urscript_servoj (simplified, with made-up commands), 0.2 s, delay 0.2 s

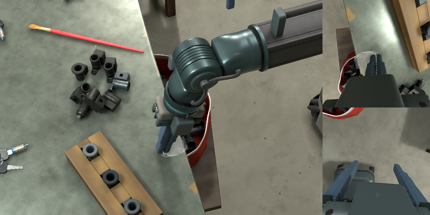R joints 5 80 112 0 -90 -5, 642 -222 768, 0 0 -100, 0 -100 0, 80. L joints -3 196 204 1 -74 86, 915 119 777, 27 -3 -96, 96 -12 27, 1. Torso joints 518. Camera 1050 599 1671, -15 -53 -84, -94 35 -5
right: servoj([0.0871, 0.080, 0.112, 0.0000, -1.5710, -0.0868])
right: rq_move(0)
left: servoj([-0.0542, 0.196, 0.204, 0.0162, -1.2959, 1.4986])
left: rq_move(250)
set_torso([0.518])

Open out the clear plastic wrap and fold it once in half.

left: servoj([-0.0548, 0.203, 0.212, 0.0185, -1.2921, 1.4993])
left: rq_move(246)
